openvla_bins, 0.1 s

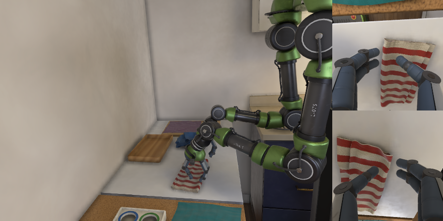R 210 230 1234, 9 96 28, 100 -9 -2, 32, tips 0 -25 145, 12 24 146, -12 24 147. L 134 294 1034, 9 96 28, -93 -2 36, 30, tips 0 24 145, 12 -23 147, -12 -23 146. Base. Camera 644, -9 -96 -27

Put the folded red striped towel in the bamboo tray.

128 133 130 128 129 128 65 128 128 128 128 128 128 128 128 128 128 133 130 128 128 128 61 128 128 128 128 128 128 128 128 128 128 128 128
